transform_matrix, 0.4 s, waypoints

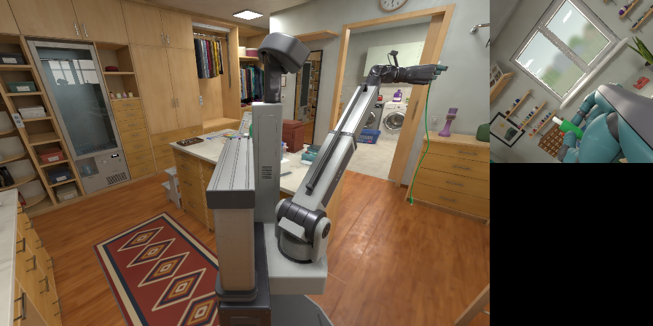R 656 356 1486, 92 38 -1, 38 -92 0, 0, tips 18 37 104, 19 61 104, 7 32 70, -8 29 64, -17 30 56. Base. Camera -125 -586 1475, -3 92 -39, 100 2 -3
matrix: 0.011 0.383 0.924 0.656 0.009 -0.924 0.383 0.356 1.000 0.004 -0.014 1.486; gripper: 0.000; thumb: 0.018 0.037 0.104; index: 0.019 0.061 0.104; middle: 0.007 0.032 0.070; ring: -0.008 0.029 0.064; little: -0.017 0.030 0.056
base: 0.000 0.000 0.000

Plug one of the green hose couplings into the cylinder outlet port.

matrix: 0.011 0.383 0.924 0.656 0.009 -0.924 0.383 0.356 1.000 0.004 -0.014 1.512; thumb: 0.020 0.051 0.094; index: 0.021 0.049 0.097; middle: 0.007 0.032 0.069; ring: -0.008 0.029 0.062; little: -0.016 0.031 0.057
